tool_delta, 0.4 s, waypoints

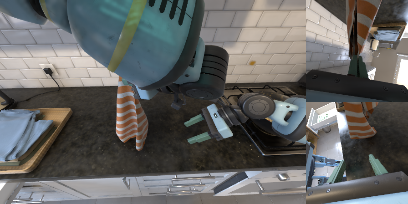R 138 363 238, -75 66 1, 7 7 100, 66. L -73 171 284, -76 37 53, -57 0 -82, 2. Base. Head 0 42. Camera 1410, 0 67 74, 100 0 0

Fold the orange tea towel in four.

R500500500 L507507498500500500499
